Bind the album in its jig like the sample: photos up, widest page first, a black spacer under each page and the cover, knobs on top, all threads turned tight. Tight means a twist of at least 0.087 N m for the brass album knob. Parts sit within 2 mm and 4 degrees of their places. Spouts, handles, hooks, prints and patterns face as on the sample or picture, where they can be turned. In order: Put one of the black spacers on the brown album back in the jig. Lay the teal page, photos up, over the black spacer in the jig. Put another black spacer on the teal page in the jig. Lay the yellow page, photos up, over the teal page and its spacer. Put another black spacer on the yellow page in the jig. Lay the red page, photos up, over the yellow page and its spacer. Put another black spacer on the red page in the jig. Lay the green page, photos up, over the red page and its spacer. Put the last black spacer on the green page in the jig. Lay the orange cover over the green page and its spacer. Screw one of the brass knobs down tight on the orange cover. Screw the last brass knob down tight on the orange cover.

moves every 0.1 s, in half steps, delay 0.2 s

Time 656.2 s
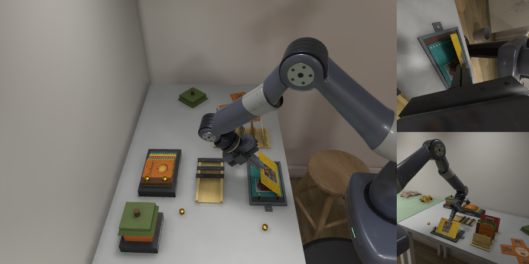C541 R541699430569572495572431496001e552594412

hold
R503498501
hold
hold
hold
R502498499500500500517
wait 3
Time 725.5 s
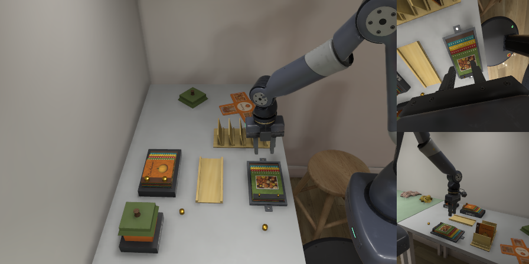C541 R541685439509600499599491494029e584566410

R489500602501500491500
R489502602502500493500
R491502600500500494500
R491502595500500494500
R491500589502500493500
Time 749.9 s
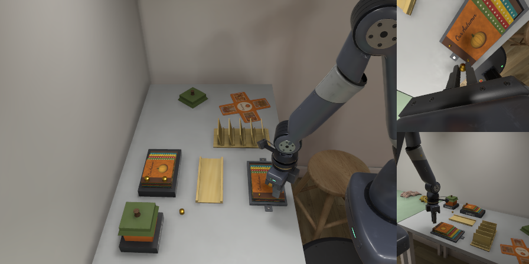C541 R551703407500600500556500583015e579565398

R503508503
hold
hold
hold
hold
hold
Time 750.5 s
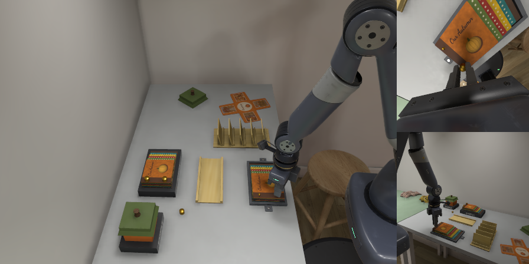C541 R551705409500600499554500584015e577567400

hold
R500500500500456500500
R500502500502412499500
R501502502502396499500
R503502501500396500500
R502502499500394500500
R500502500500394500500
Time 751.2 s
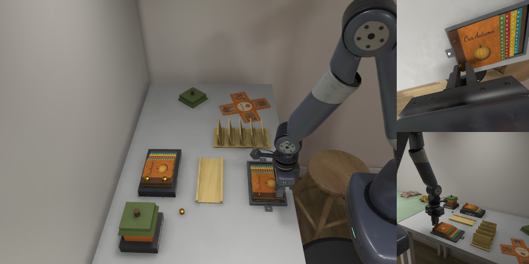C541 R551706409500600500486500599015e576567400

R500502500500394500500
R502502499500396500500
R502502499500394500500
R503504501500394500500
R501504502500394500500
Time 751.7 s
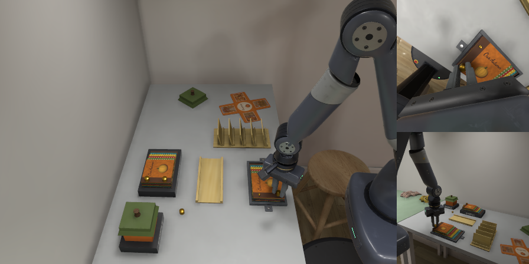C541 R551707409500600500409500542015e576567400

R500502500500394500500
R500502500501394502500
R502502499501394502500
R503502501500394500500
R500502500500400500500
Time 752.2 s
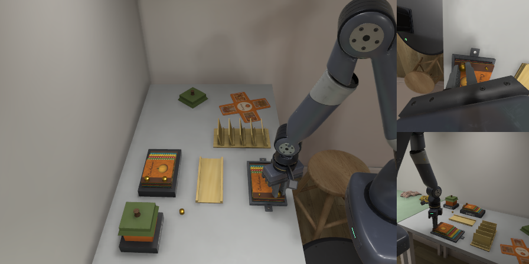C541 R551708409500600500415500448016e575568401

R500502500500436500500
R500502500500476500500
hold
hold
R501502502501546502500
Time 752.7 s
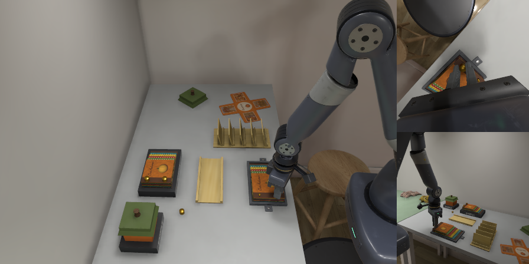C541 R551708409501600500448500414016e574568401

R501502502501592502500
R500502500500612500500
R500502500500614500500
R500502500500616500500
R500502500498616501500
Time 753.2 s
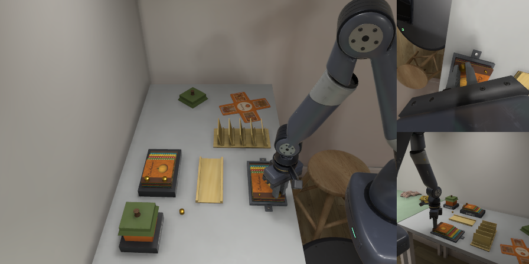C541 R551708409500600500404500471016e575568401

R500502500498614501500
R500502500500614500500
R500502500500616500500
R500502500500614500500
R500502500498616501500
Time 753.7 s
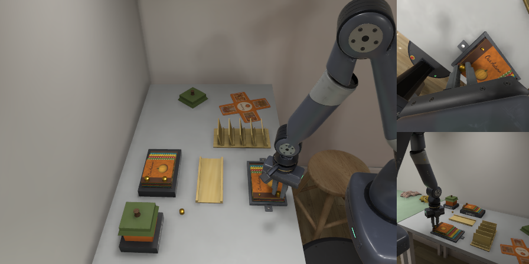C541 R551708409500600500427500569016e574568401

R501502502498616501500
R501502502500614500500
R500502500500614500500
R500502500500616500500
R500502500500614500500
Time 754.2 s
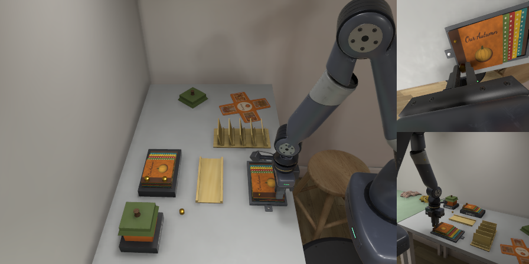C541 R551708409500600500524500597016e574568401

R500502500500614500500
R500502500500616500500
R500502500500614500500
R500502500500614500500
R500502500498614501500
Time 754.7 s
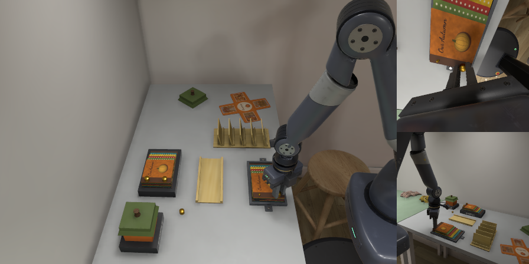C541 R551708409500600500596500528016e574568401

R500502500501614502500
R501502502500616500500
R500502500500616500500
R500502500500616500500
R500502500500614500500
